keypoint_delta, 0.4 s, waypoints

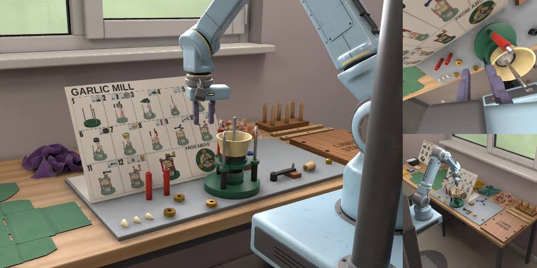R -4 295 1112, 0 100 0, 96 0 27, 28. Base. Camera 1252, 0 29 96, 100 -1 0

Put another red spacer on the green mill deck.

R424565451498499521500499476 B500500500
